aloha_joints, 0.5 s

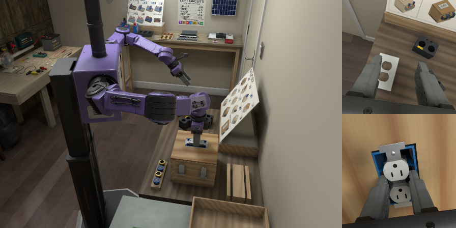R joints 112 48 53 112 74 77 -125, 459 -200 160, 1 0 -100, 31 95 0, 32. L joints 110 83 61 131 41 60 32, 504 277 237, 63 -13 -77, -21 -98 0, 51. Torso joints 823. Base. Camera 199 -1162 934, 12 84 -54, 99 -14 1
[1.920, 1.443, 1.070, 2.289, 0.710, 1.054, 0.560, 0.54, 1.958, 0.832, 0.918, 1.959, 1.298, 1.349, -2.187, 0.34, 0.823, 0.000, 0.000, 0.000]

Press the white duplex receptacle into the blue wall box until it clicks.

[1.922, 1.439, 1.071, 2.286, 0.715, 1.056, 0.556, 0.54, 1.965, 0.833, 0.918, 1.960, 1.308, 1.357, -2.194, 0.00, 0.821, 0.000, 0.000, 0.000]
